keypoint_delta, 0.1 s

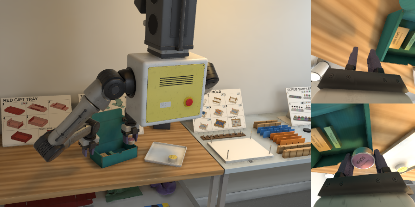R -106 880 1750, 0 100 0, 79 0 61, 54. L -322 877 1575, -13 98 16, 79 1 61, 28. Base. Camera 985, 2 34 94, 100 -5 0

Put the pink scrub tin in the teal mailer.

R476501481508500507492500495 L500500500500500500500500500 B500500500
